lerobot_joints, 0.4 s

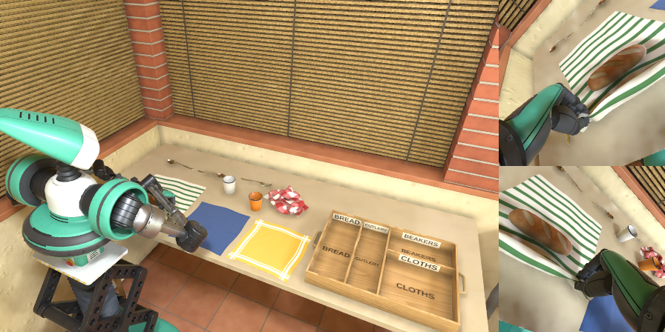R joints 41 29 -61 120 19 -98 67, 402 -29 868, -14 1 -99, 99 -3 -14, 0, tips 14 38 126, 21 50 126, 4 49 126, -12 47 122, -28 49 109. L joints 10 55 -23 130 33 -80 45, 399 222 868, -14 0 -99, -99 1 14, 0, tips 15 -36 124, 22 -49 125, 4 -49 125, -13 -47 122, -28 -49 109. Torso joints 283. Base. Camera -555 -961 1915, 76 37 -54, 44 -90 -1
{"right_j1.pos": 40.8, "right_j2.pos": 28.6, "right_j3.pos": -60.9, "right_j4.pos": 119.7, "right_j5.pos": 19.4, "right_j6.pos": -97.5, "right_j7.pos": 66.8, "right_grip.pos": 0, "right_thumb_x.pos": 14.5, "right_thumb_y.pos": 37.9, "right_thumb_z.pos": 125.6, "right_index_x.pos": 20.8, "right_index_y.pos": 50.5, "right_index_z.pos": 125.7, "right_middle_x.pos": 3.5, "right_middle_y.pos": 48.9, "right_middle_z.pos": 125.7, "right_ring_x.pos": -12.4, "right_ring_y.pos": 46.9, "right_ring_z.pos": 121.5, "right_little_x.pos": -27.6, "right_little_y.pos": 49.1, "right_little_z.pos": 109.1, "left_j1.pos": 10.2, "left_j2.pos": 54.7, "left_j3.pos": -22.9, "left_j4.pos": 130.2, "left_j5.pos": 33.0, "left_j6.pos": -80.3, "left_j7.pos": 44.9, "left_grip.pos": 0, "left_thumb_x.pos": 14.8, "left_thumb_y.pos": -35.7, "left_thumb_z.pos": 124.3, "left_index_x.pos": 21.7, "left_index_y.pos": -49.0, "left_index_z.pos": 125.2, "left_middle_x.pos": 4.2, "left_middle_y.pos": -49.0, "left_middle_z.pos": 125.2, "left_ring_x.pos": -12.8, "left_ring_y.pos": -47.1, "left_ring_z.pos": 121.5, "left_little_x.pos": -27.8, "left_little_y.pos": -48.6, "left_little_z.pos": 109.3, "t1.pos": 283.2, "forward.pos": 0.0, "left.pos": 0.0, "turn_left.pos": 0.0}

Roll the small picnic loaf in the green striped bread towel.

{"right_j1.pos": 46.8, "right_j2.pos": 23.2, "right_j3.pos": -55.0, "right_j4.pos": 108.0, "right_j5.pos": 30.3, "right_j6.pos": -100.5, "right_j7.pos": 59.6, "right_grip.pos": 0, "right_thumb_x.pos": 15.4, "right_thumb_y.pos": 50.1, "right_thumb_z.pos": 122.1, "right_index_x.pos": 20.2, "right_index_y.pos": 44.9, "right_index_z.pos": 123.8, "right_middle_x.pos": 4.0, "right_middle_y.pos": 46.2, "right_middle_z.pos": 124.1, "right_ring_x.pos": -12.4, "right_ring_y.pos": 46.8, "right_ring_z.pos": 121.5, "right_little_x.pos": -27.5, "right_little_y.pos": 49.9, "right_little_z.pos": 109.1, "left_j1.pos": 26.2, "left_j2.pos": 46.7, "left_j3.pos": -27.0, "left_j4.pos": 117.9, "left_j5.pos": 41.1, "left_j6.pos": -91.6, "left_j7.pos": 37.9, "left_grip.pos": 1, "left_thumb_x.pos": 15.8, "left_thumb_y.pos": -44.3, "left_thumb_z.pos": 121.8, "left_index_x.pos": 20.8, "left_index_y.pos": -43.4, "left_index_z.pos": 123.0, "left_middle_x.pos": 3.8, "left_middle_y.pos": -48.0, "left_middle_z.pos": 124.7, "left_ring_x.pos": -12.8, "left_ring_y.pos": -47.0, "left_ring_z.pos": 121.5, "left_little_x.pos": -27.8, "left_little_y.pos": -48.5, "left_little_z.pos": 109.3, "t1.pos": 283.3, "forward.pos": 0.0, "left.pos": 0.1, "turn_left.pos": 0.0}
